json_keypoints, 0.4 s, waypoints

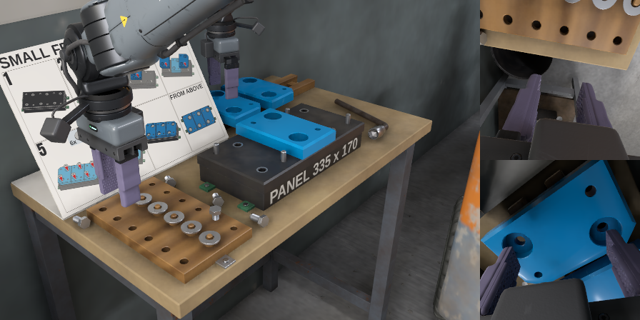R 390 -219 67, -1 1 -100, 92 -40 -1, 94. L 130 260 112, 0 0 -100, -100 0 0, 41. Base. Camera -434 608 511, 60 -64 -48, -74 -68 -1
{"right": {"points": [390.7, -219.8, 186.8, 337.8, -196.6, 67.3, 442.2, -241.7, 66.4]}, "left": {"points": [130.2, 260.1, 232.1, 100.1, 260.2, 112.0, 160.7, 260.1, 112.1]}, "base": [0.0, 0.0, 0.000]}

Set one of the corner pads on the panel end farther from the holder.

{"right": {"points": [387.8, -222.2, 153.9, 336.5, -199.3, 33.6, 440.8, -244.6, 34.2]}, "left": {"points": [129.8, 260.3, 232.0, 99.6, 260.3, 112.0, 160.2, 260.2, 112.1]}, "base": [-0.1, 0.1, 0.000]}
